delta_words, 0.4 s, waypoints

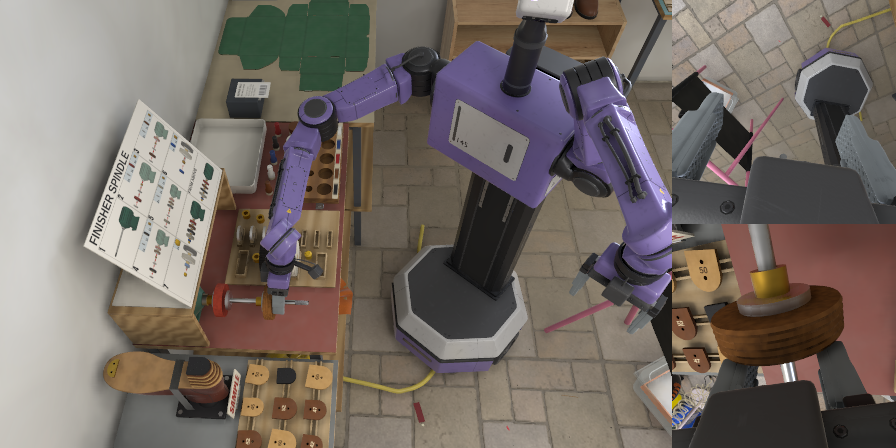R -186 1246 641, -11 96 -25, 5 26 96, 47. L 420 854 422, 0 100 0, -73 0 69, 94. Camera 1347, -3 82 57, 100 4 0

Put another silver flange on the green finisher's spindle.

R left 70 away 4 tipaway 0 close 12 L right 0 tipaway 0
